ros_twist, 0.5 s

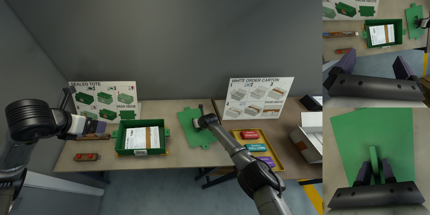R 704 -160 37, 40 18 -90, 39 -92 -1, 32. L 416 299 390, 46 -15 -88, -8 -99 12, 94. Base. Camera 234 12 783, 60 10 -79, 16 -99 0

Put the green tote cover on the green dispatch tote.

right_twist: {linear: {x: 0.000, y: 0.000, z: 0.000}, angular: {x: 0.00, y: 0.00, z: 0.00}}
right_gripper: {position: 0.000}
left_twist: {linear: {x: 0.000, y: 0.000, z: 0.000}, angular: {x: 0.00, y: 0.00, z: 0.00}}
left_gripper: {position: 0.094}
cmd_vel: {linear: {x: 0.000, y: 0.000}, angular: {z: 0.000}}
